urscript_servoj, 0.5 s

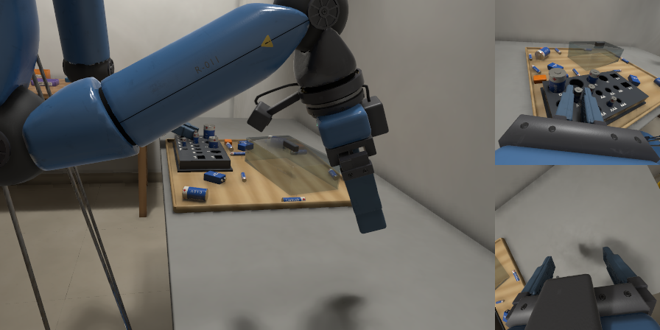R joints 1 -5 125 0 -96 18, 472 -221 938, 42 -1 -91, -29 -95 -12, 94. L joints 80 8 66 68 -103 68, 334 481 834, 83 -48 -28, -50 -86 0, 19. Torso joints 713. Base. Camera 224 -622 1121, 23 92 -32, 97 -22 7
servoj([0.0113, -0.0839, 2.1851, -0.0047, -1.6730, 0.3058]) # right
rq_move(0) # right
servoj([1.3896, 0.1354, 1.1443, 1.1952, -1.8043, 1.1844]) # left
rq_move(204) # left
set_torso([0.713])
set_base([0.000, 0.000, 0.0000])

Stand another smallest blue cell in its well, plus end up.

servoj([1.3891, 0.1228, 1.1988, 1.2052, -1.8194, 1.2249]) # left
